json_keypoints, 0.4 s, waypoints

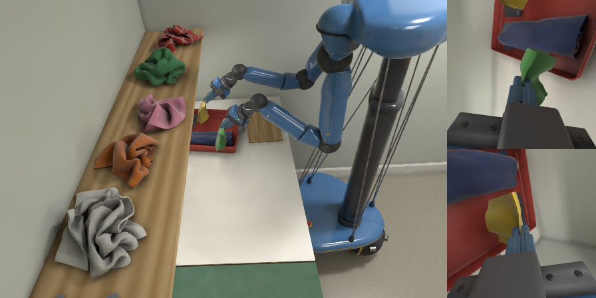R 678 64 933, 70 33 -63, 62 16 77, 3. L 504 234 938, 73 5 -69, -67 -18 -72, 4. Base. Camera -33 1249 1855, 35 -65 -68, -91 -41 -8
{"right": {"points": [594.0, 24.5, 1008.7, 670.8, 62.0, 923.7, 685.1, 65.8, 941.5]}, "left": {"points": [417.2, 227.9, 1020.6, 496.4, 231.3, 929.7, 512.3, 235.7, 946.9]}, "base": [0.0, 0.0, 0.000]}

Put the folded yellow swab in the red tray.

{"right": {"points": [650.9, 30.6, 959.8, 727.9, 68.2, 875.1, 741.9, 71.9, 892.5]}, "left": {"points": [416.8, 228.1, 1020.6, 496.4, 231.6, 930.2, 511.6, 235.7, 946.5]}, "base": [0.1, -0.1, 0.000]}
